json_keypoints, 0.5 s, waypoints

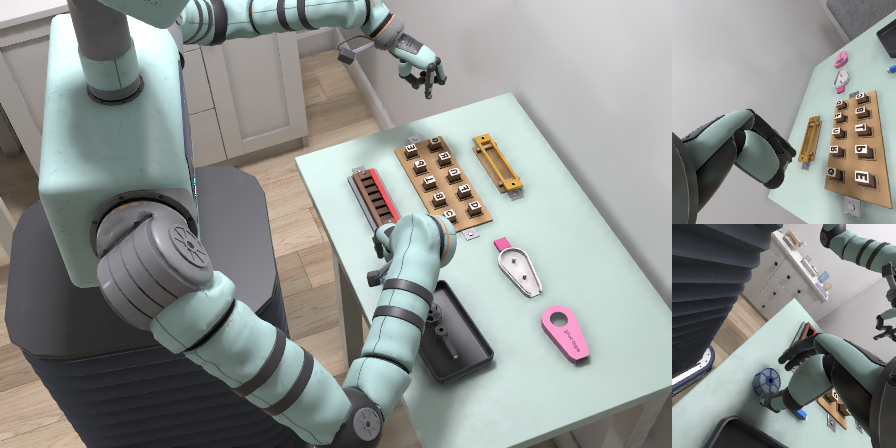R 356 -25 837, -1 0 -100, -17 98 0, 45, tips 13 10 105, 18 68 105, 3 67 105. L 484 255 934, 21 -15 -97, -79 56 -26, 0, tips 18 -37 67, 15 -39 104, 6 -36 63. Base. Camera 206 -812 1959, 5 62 -78, 98 -16 -6
{"right": {"points": [357.1, -25.0, 957.1, 361.7, -57.0, 837.1, 350.4, 6.8, 837.1], "thumb": [12.8, 10.0, 104.5], "index": [18.1, 67.7, 105.3], "middle": [3.0, 67.3, 105.3]}, "left": {"points": [458.5, 272.8, 1049.6, 476.3, 260.7, 931.1, 492.0, 249.5, 936.3], "thumb": [17.6, -37.3, 67.2], "index": [14.9, -38.8, 104.2], "middle": [5.6, -36.5, 62.9]}, "base": [0.0, 0.0, 0.000]}

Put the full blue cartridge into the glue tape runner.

{"right": {"points": [353.7, -24.6, 943.1, 358.2, -49.1, 823.1, 350.0, -0.4, 823.0], "thumb": [12.8, 17.4, 104.5], "index": [18.1, 58.5, 105.4], "middle": [3.1, 58.0, 105.3]}, "left": {"points": [458.3, 273.9, 1049.9, 476.6, 260.9, 931.6, 492.2, 249.6, 937.0], "thumb": [17.6, -37.4, 67.1], "index": [14.6, -38.8, 103.9], "middle": [5.7, -36.5, 62.9]}, "base": [0.9, 0.1, 0.001]}
